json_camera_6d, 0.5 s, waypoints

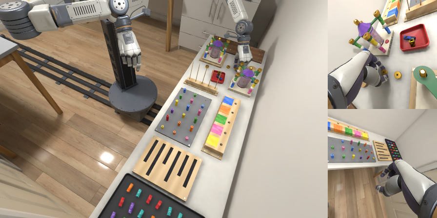R -119 -187 751, -3 58 81, 38 76 -53, 17, tips 15 24 125, 15 69 126, 6 43 74, -10 40 66, -22 39 60. L 434 -242 1054, -4 58 81, -19 -80 57, 7, tips 15 -30 124, 16 -60 125, 7 -44 69, -10 -40 61, -21 -40 55. Base. Camera 1517, 4 -58 -81
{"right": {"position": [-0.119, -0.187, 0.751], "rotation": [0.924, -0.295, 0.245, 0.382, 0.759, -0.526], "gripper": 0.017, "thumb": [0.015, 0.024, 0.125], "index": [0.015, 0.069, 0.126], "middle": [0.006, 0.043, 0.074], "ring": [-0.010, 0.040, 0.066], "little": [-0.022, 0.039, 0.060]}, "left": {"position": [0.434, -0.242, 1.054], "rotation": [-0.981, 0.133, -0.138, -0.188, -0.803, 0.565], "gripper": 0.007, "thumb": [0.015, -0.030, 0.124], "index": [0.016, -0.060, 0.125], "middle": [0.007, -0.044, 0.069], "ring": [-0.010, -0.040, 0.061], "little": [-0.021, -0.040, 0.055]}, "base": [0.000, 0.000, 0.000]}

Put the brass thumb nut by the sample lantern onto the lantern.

{"right": {"position": [-0.119, -0.187, 0.751], "rotation": [0.924, -0.295, 0.245, 0.382, 0.759, -0.526], "gripper": 0.018, "thumb": [0.015, 0.024, 0.125], "index": [0.015, 0.069, 0.126], "middle": [0.006, 0.043, 0.074], "ring": [-0.010, 0.041, 0.066], "little": [-0.021, 0.039, 0.059]}, "left": {"position": [0.435, -0.250, 1.043], "rotation": [-0.981, 0.133, -0.138, -0.188, -0.803, 0.565], "gripper": 0.000, "thumb": [0.018, -0.047, 0.119], "index": [0.018, -0.045, 0.119], "middle": [0.007, -0.044, 0.064], "ring": [-0.010, -0.041, 0.057], "little": [-0.021, -0.041, 0.052]}, "base": [0.000, 0.000, 0.000]}
